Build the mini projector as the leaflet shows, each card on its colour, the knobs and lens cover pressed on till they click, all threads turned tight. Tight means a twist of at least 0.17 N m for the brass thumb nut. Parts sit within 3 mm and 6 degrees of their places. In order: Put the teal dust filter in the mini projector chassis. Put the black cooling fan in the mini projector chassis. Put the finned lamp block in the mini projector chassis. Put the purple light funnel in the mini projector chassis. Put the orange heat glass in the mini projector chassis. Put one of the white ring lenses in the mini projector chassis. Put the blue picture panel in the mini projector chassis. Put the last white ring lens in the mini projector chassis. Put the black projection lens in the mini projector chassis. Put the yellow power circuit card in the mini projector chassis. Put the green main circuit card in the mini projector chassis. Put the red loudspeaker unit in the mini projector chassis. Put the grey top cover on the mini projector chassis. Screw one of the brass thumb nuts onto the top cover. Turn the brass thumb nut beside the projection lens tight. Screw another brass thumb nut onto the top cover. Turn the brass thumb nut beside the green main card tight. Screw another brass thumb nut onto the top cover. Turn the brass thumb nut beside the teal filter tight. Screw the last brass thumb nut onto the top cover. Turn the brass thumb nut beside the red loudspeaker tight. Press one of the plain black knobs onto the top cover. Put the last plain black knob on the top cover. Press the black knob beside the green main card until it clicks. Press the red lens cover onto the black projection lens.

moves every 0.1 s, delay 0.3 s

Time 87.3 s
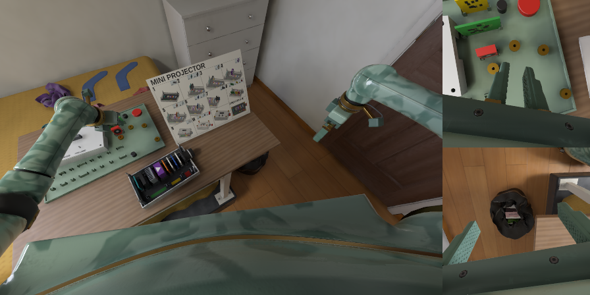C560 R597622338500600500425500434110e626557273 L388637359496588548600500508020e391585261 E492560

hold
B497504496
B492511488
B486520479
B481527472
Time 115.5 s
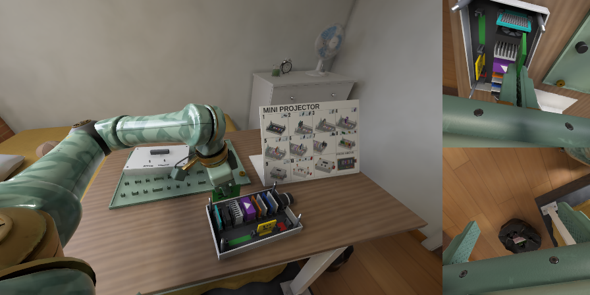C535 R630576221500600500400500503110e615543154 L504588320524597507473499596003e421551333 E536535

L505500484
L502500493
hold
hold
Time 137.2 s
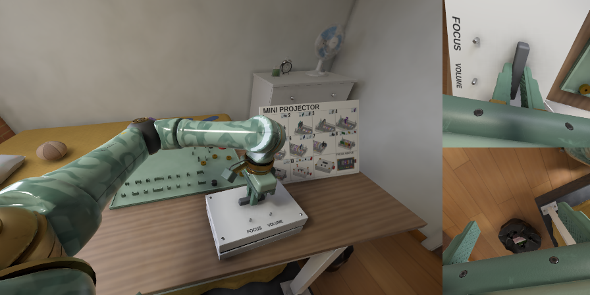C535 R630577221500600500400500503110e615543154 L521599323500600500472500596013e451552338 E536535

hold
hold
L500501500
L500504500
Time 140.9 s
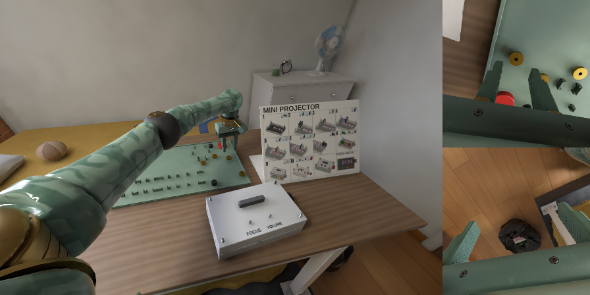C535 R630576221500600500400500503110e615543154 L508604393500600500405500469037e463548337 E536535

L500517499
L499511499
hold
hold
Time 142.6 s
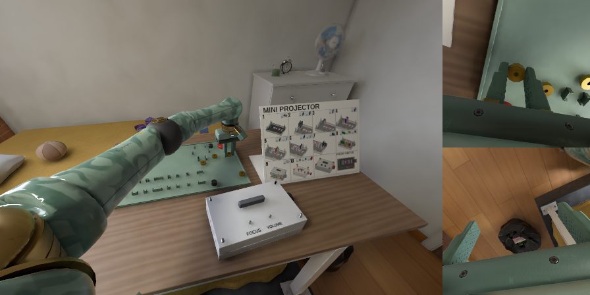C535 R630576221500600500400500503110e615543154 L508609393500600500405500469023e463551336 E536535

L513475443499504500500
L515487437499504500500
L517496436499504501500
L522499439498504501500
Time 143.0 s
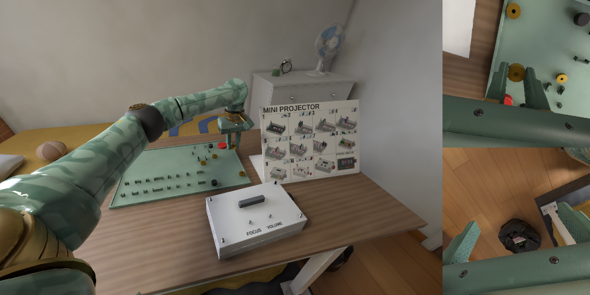C535 R630576221500600500400500503110e615543154 L512592379500600501403501474023e453543338 E536535

L534500448498504500500
L546500458499504500500
L549500472499503500500
L546500482500503500500
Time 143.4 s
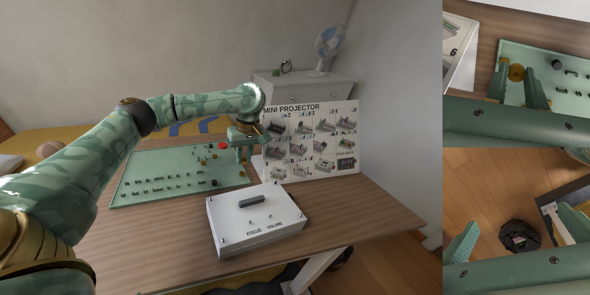C535 R630577221500600500400500503110e616543154 L520590354500600501402500479023e449540339 E536535

L536500490
L527500494500502499500
L515500498
hold
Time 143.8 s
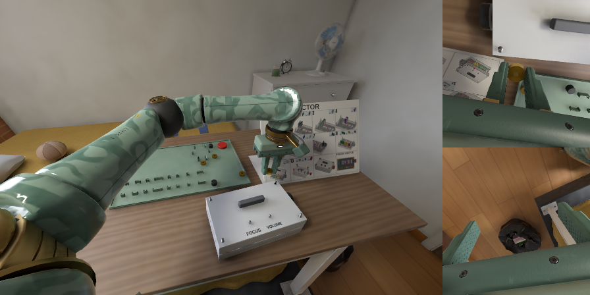C535 R630577221500600500400500503110e615543154 L539590343499600500401499484023e466538336 E536535

hold
hold
L500508500
L500516499
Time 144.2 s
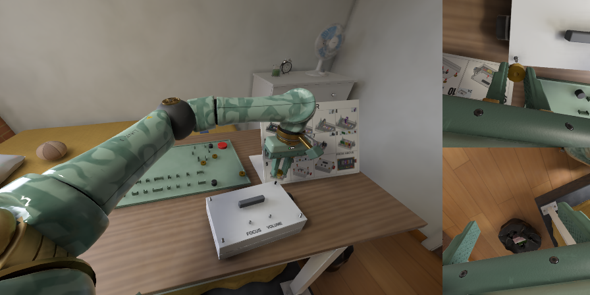C535 R630577221500600500400500503110e615543154 L545590342500600500401500485023e473538334 E536535

L500517499
L499513500501499500500
L499509500501492500500
L499505501500485500500
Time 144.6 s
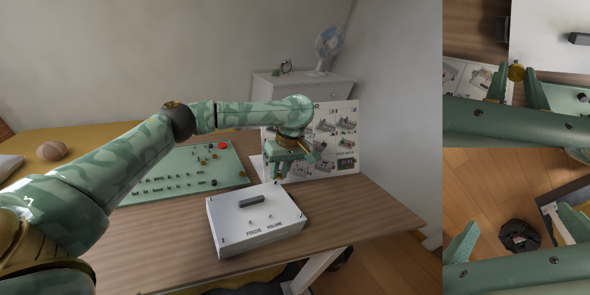C535 R630577221500600500400500503110e615543154 L545594342500600500401500485023e473540334 E536535

L499503501500481499500
L499503501500481499500
L499503500500481500500
L500503500500482500500e501501500
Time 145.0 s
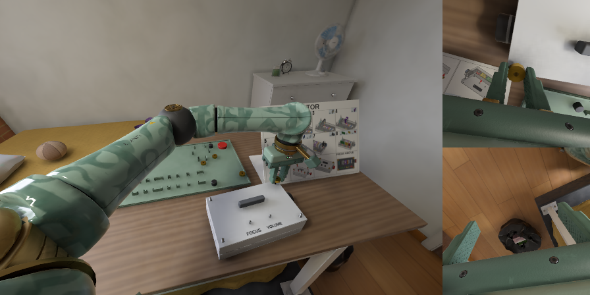C535 R630577221500600500400500503110e615543154 L545598342500600500404500471023e473542334 E536535

L500502500500489500500
L500501500500496500500
hold
hold
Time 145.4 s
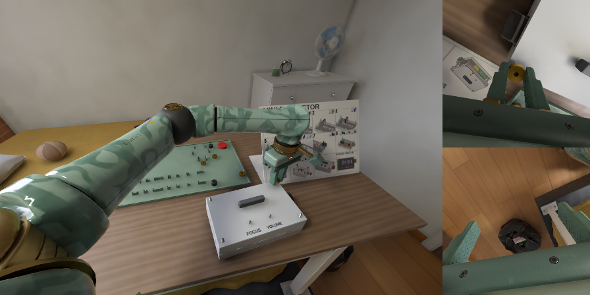C535 R630577221500600500400500503110e615543154 L545600343500600500415500447022e473542334 E536535

L500503500
L500506499500504500500
L500505500500525500500
L500503500500547500500
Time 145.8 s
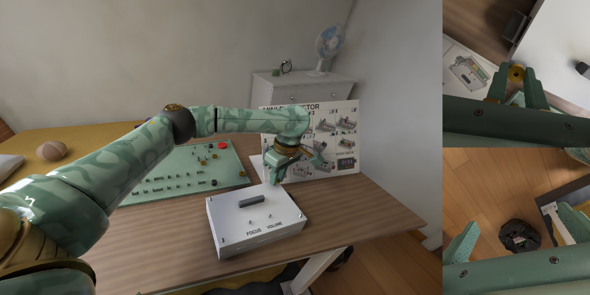C535 R630576221500600500400500503110e615543154 L545600343500600500416500446022e473542334 E536535

L500503500500559500500
L500503500500561500500
L500503500500562500500
L500503499500562500500
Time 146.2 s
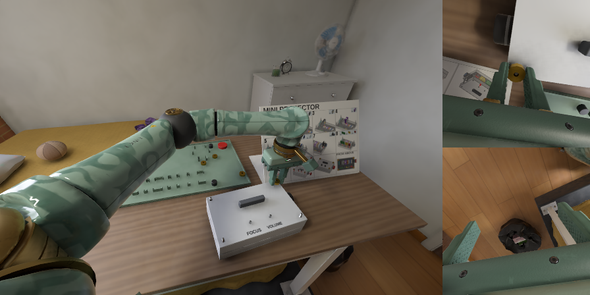C535 R630576221500600500400500503110e615543154 L545601343500600500401500488022e473545334 E536535

L500503499500562500500
L500503499500562500500
L500503499500563500500e502518496
L500503499500562500500
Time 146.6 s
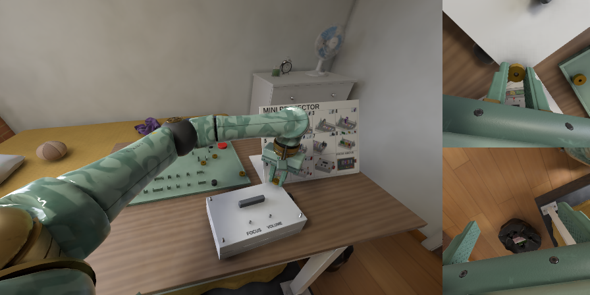C535 R630576221500600500400500503110e615543154 L545601343500600500427500569022e473550334 E536535

L500503499500562500500
L500503499500562500500
L500503499500562500500
L500503499500563500500
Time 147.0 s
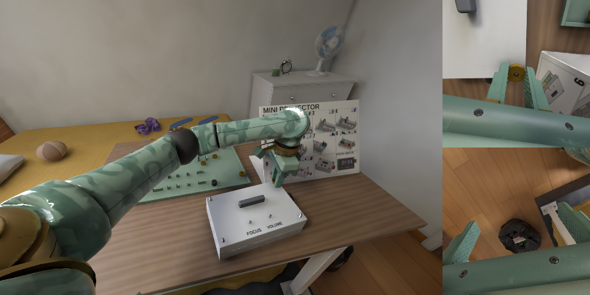C535 R630576221500600500400500503110e615543154 L545601343500600500508500600022e474556333 E536535

L500503499500563500500e504518493
L500503499500562500500
L500503499500562500500
L500503499500562500500
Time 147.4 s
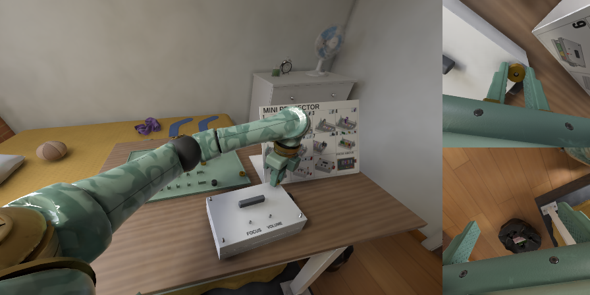C535 R630576221500600500400500503110e615543154 L545601343500600500582500557022e475560331 E536535

L500503499500562500500e502509496
L500503499500562500500e500505498
L500503499500563500500e500504498
L500503499500563500500e500503499
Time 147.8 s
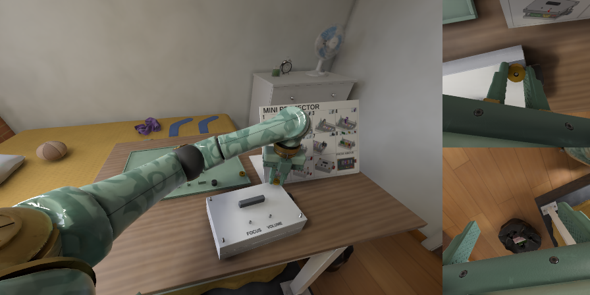C535 R630577221500600500400500503110e615543154 L545601343500600501596500473022e477566329 E536535

L500503499500563500500e500503499
L500503499500558500500e500503499
L500503499500537500500
L500503499500515500500
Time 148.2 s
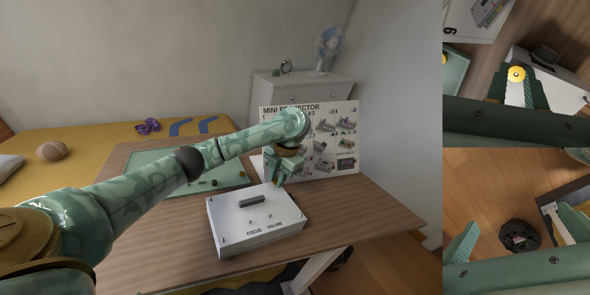C535 R630577221500600500400500503110e616543154 L545601343500600501539501408022e477567328 E536535

hold
hold
hold
hold
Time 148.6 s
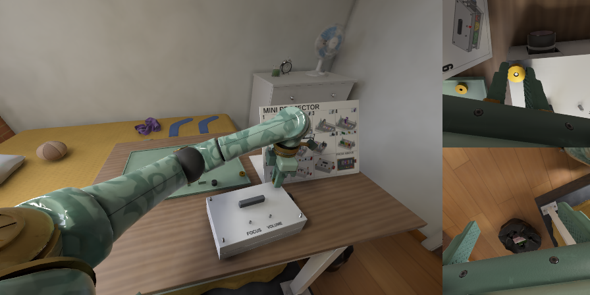C535 R630577221500600500400500503110e615543154 L545601343500600500496500400022e477567328 E536535

hold
L500502499500476500511
L500500499500451500500
L500500499500439500500
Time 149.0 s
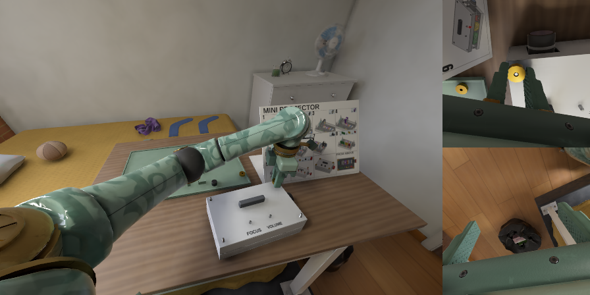C535 R630577221500600500400500503110e615543154 L545601343500600500496500400022e477567328 E536535

L499498500500438500500
L499499500500438500500
L500499500500438500500
L500500500500438500500
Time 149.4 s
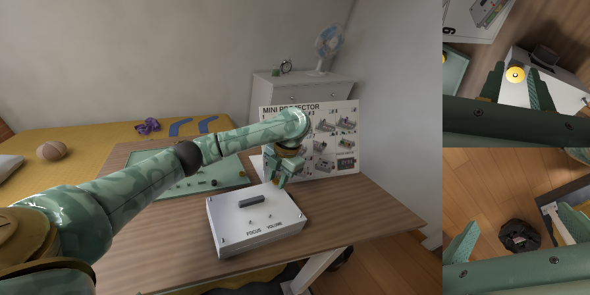C535 R630577221500600500400500503110e615543154 L545601342500600501559501419033e476563330 E536535

L499499500500439499500e497491503
L499499500500439499500
L499499499500438500500
L500500500500439500500
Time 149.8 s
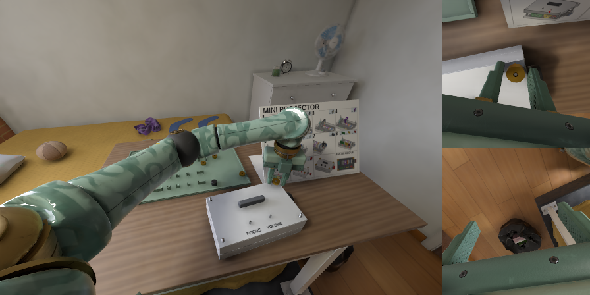C535 R630577221500600500400500503110e615543154 L545601343500600500600500496033e475557332 E536535

L500500500500438500500
L499499500499439500500
L499499499499439500500
L500499499500438500500
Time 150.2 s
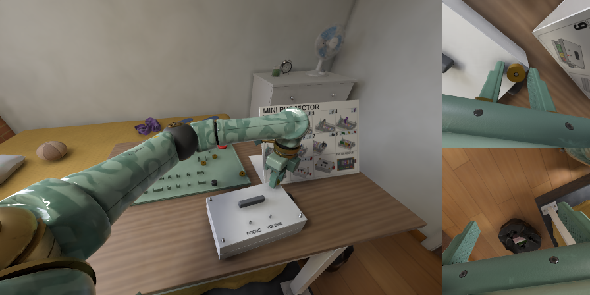C535 R630577221500600500400500503110e615543154 L545601343500600501566500576033e473553333 E536535

L500499499500438500500
L500499500500438500500
L499499500500438500500
L500499500500438500500
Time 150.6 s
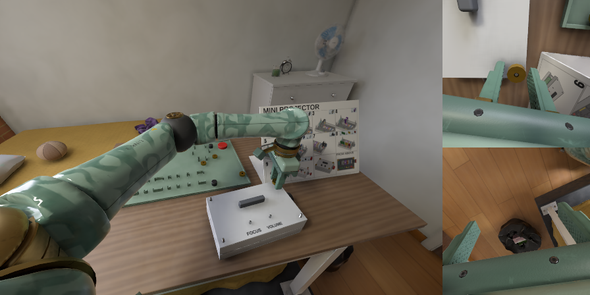C535 R630577221500600500400500503110e615543154 L545601342500600500482500598033e473547334 E536535

L500500500500438500500
L500500499500439499500
L499499500500443499467
L499499500500463500500
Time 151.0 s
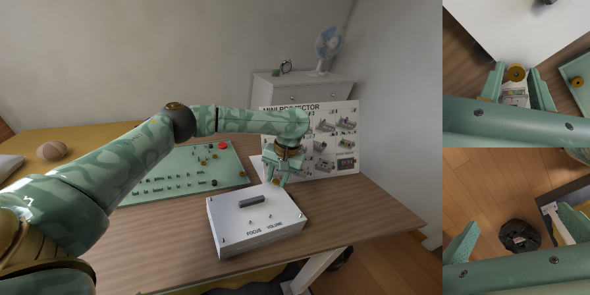C535 R630577221500600500400500503110e615543154 L545601343500600500412500547033e473541334 E536535

L500499499500486500500
hold
L500499499500505500500
L500499499500525500500
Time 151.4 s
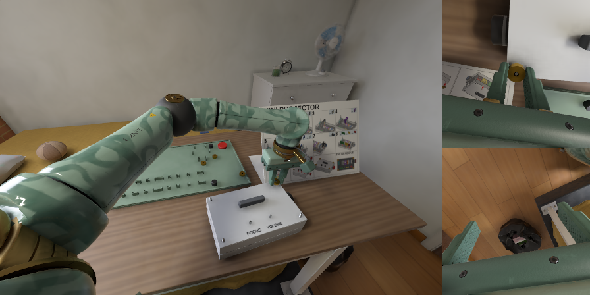C535 R630577221500600500400500503110e615543154 L545601343500600500401500483022e474536334 E536535

L500499499500547500500
L500499499500559500500
L500499499500562500500
L500499499500562500500
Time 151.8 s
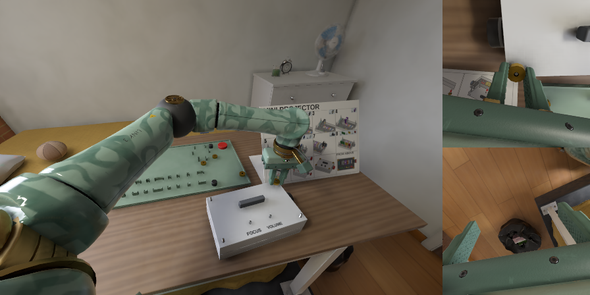C535 R630577221500600500400500503110e615543154 L545601343500600500400500506022e474537334 E536535

L499499499500562500500
L499500499500563500500
L499500499500562500500
L499500499500562500500
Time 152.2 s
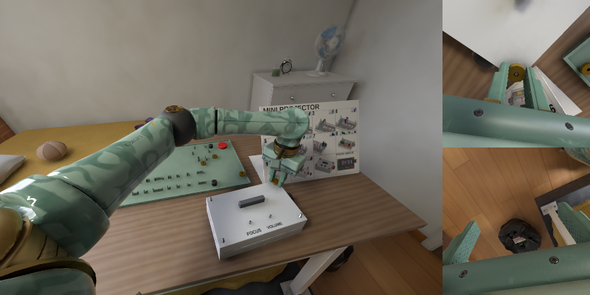C535 R630577221500600500400500503110e615543154 L545601343500600500442500582022e473543334 E536535

L499500499500562500500
L499500500500561500500
L499500500500562500500
L499500500500562500500
